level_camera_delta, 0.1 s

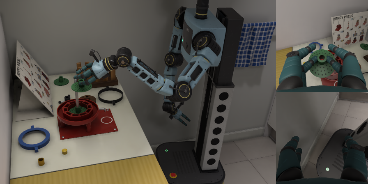R 337 1368 1921, 46 72 52, 65 13 -75, 112, tips 19 -66 131, 19 66 131, -19 66 131, -19 -66 131. L -231 728 1299, -86 50 6, 8 0 100, 29, tips 19 23 131, 19 -23 131, -19 -18 131, -19 18 131. Base. Camera 1857, 2 52 85, 100 -3 0

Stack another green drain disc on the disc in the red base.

R500500500r500500500 L475462542499493500501i500500500m500516494r500485495
